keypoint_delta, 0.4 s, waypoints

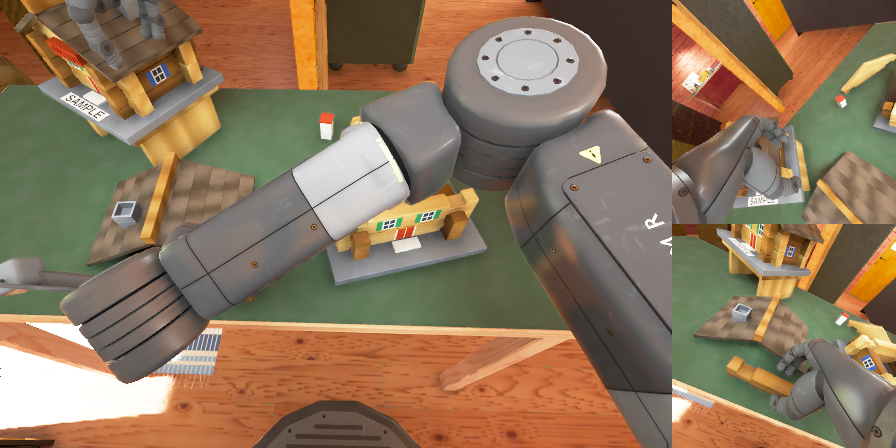R -195 413 187, -26 97 2, 8 0 100, 35, tips 15 22 124, 24 72 125, 6 72 125, -10 40 66, -22 39 60. L -245 209 403, 0 100 0, -31 0 -95, 54, tips 15 -12 125, 24 -81 126, 7 -81 126, -10 -41 66, -21 -39 60. Base. Camera 459, 0 83 55, 100 0 0

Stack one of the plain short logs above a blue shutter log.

R493524500502500496502500504t500500500m500500500r500500500l500500500 L500500501503500503499500495t500500500i500500500m500500500l500500500 B500499500
